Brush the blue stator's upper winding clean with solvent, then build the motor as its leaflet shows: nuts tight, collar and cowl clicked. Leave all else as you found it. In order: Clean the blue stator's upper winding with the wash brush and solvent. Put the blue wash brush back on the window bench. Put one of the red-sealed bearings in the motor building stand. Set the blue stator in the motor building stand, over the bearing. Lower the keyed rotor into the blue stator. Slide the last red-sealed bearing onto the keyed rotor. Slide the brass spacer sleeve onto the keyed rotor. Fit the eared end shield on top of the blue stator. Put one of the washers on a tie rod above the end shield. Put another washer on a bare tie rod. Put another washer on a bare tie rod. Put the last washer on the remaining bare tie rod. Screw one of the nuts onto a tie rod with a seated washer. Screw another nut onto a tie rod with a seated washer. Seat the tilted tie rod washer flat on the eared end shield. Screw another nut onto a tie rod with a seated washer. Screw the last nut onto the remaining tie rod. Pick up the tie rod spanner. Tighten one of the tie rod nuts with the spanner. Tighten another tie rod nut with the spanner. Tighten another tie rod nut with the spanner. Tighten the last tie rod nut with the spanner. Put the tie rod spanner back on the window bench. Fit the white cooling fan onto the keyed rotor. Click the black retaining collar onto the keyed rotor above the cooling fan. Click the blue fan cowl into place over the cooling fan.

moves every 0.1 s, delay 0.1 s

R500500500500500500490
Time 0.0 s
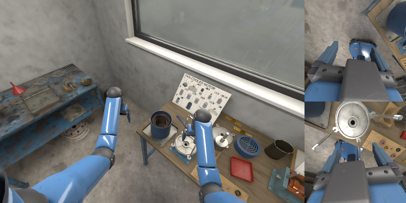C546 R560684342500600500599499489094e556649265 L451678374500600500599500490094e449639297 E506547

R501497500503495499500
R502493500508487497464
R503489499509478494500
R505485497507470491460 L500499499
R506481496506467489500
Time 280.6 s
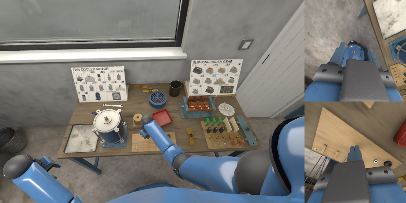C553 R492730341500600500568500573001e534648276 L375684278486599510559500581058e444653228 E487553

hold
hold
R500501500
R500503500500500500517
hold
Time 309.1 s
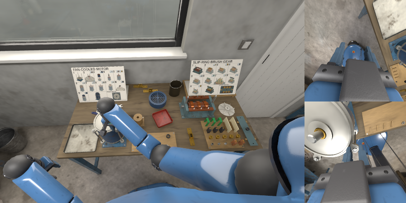C553 R449675331499600501600501505021e510638282 L375684278486599510559500581058e444653228 E487553

R500499500501443500500
R500500499501443500500
R500500500501443500500
R500500500500443500500
R501499500500443500500
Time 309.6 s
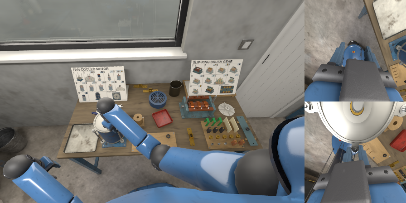C553 R449675331499600500541500591021e510638282 L375684278486599510559500581058e444653228 E487553

R501499500501443500500
R500500500501443500500
R500500500501443500500
R500500500501443500500
R500500499501443500500
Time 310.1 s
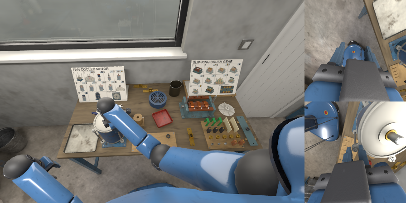C553 R450675331499600500438500579021e510638283 L375684278486599510559500581058e444653228 E487553

R500500499501443500500
R500499500500447500479
R500499500500467500500
R500500500500488500500
hold
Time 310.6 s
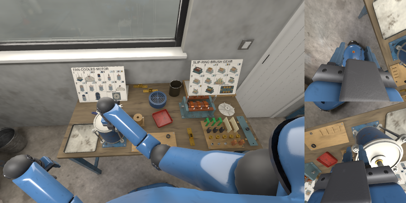C553 R449675331499600500400499498021e510638283 L375684278486599510559500581058e444653228 E487553

hold
hold
hold
hold
R501500500500525500500
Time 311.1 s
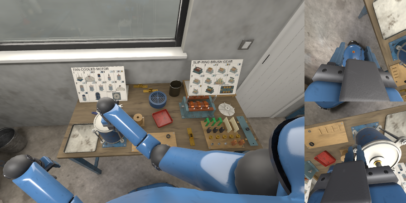C553 R449675331499600500400499495012e510638283 L375684278486599510559500581058e444653228 E487553

R501500500500549500500
R501500500499556500500
R501500500499558500500
R502500500499558500500
R502500500499557499500
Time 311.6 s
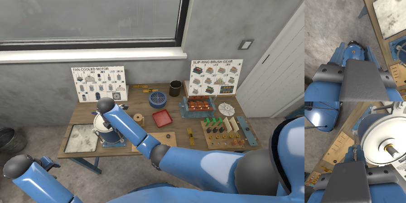C553 R449675331499600500427499568012e510638283 L375684278486599510559500581058e445653228 E487553

R502500500499557499500
R502500500499558500500
R502500500499558500500
R502500500499558499500
R502500500499557499500
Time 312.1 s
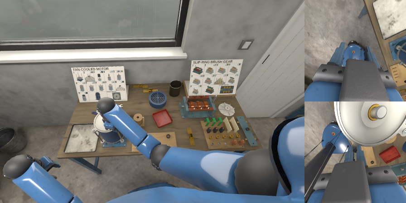C553 R449675331499600500527500596012e511638283 L375684278486599510559500581058e445653228 E487553

R502500500499557500500
R502500500499557500500
R502500500499558500500
R502500500499558500500
R502500500499557500500
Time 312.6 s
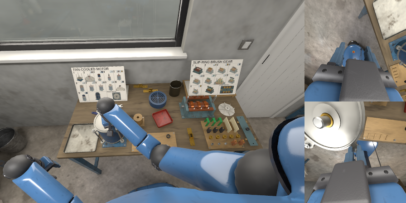C553 R449675331499600501598501521012e511638283 L375684278486599510559500581058e445653228 E487553

R501500500499557500500
R501500500499558500500
R501500500499558500500
R501500500499557500500
R501500500499557500500
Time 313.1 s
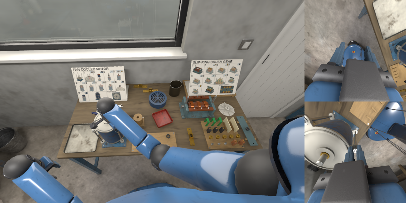C553 R449675331499600500563501423012e510638283 L375684278486599510559500581058e444653228 E487553

R501500500499557500500
R501500500499557500500
R501500500499553500510
R501500500499533500509
hold
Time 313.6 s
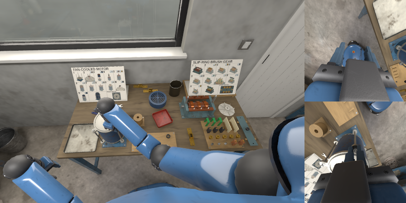C553 R449675331499600500463500407012e511638283 L375684278486599510559500581058e444653228 E487553

R501500500500502499500
hold
hold
hold
hold
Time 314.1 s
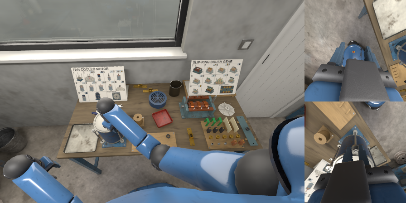C553 R449675331500600500453500412021e510638283 L375684278486599510559500581058e444653228 E487553

R500499500500475500500
R500499500500451500500
R500500500500444500500
R500500500500443500500
R500499500501443501500
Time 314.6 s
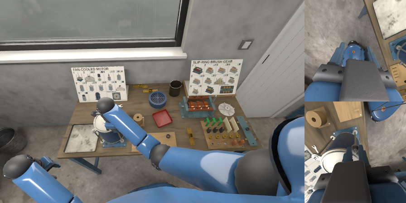C553 R449675331500600500510500400021e510638283 L375684278486599510559500581058e444653228 E487553

R500499499501443501500
R501500499500443500500
R500500500500443499500
R500500500501443500500
R500500500501442500500
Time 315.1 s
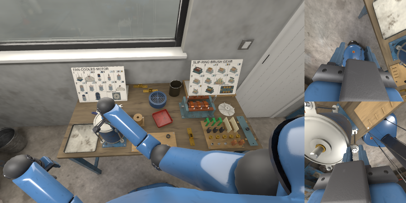C553 R449675331500600500593500462021e510638283 L375684278486599510559500581058e444653228 E487553

R500500500501442500500
R500499500500443500500
R501499500500443500500
R500499500501443500500
R500500500501443500500
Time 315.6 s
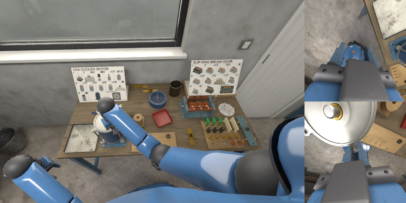C553 R450675331499600500576501565021e510638283 L375684278486599510559500581058e444653228 E487553

R500500500501443500500
R500500500501443500500
R500499499501443500500
R500499499501443499500
R500500500501443499500
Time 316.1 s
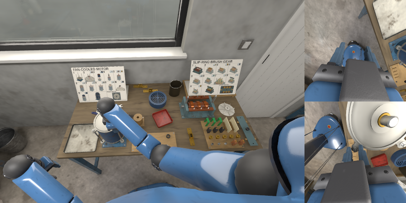C553 R449675331499600500477499597021e510638283 L375684278486599510559500581058e444653228 E487553

R500500500500443500500
R500499500500443500500
R500499500501443500500
R500500500501447500479
R501500500500467500500
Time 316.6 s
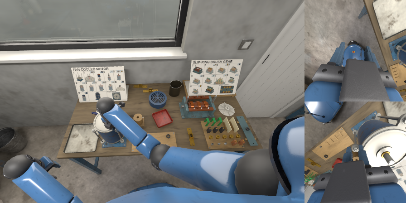C553 R449675331500600500403500525021e510638283 L375684278486599510559500581058e444653228 E487553

R501500500500488500500
hold
hold
hold
hold
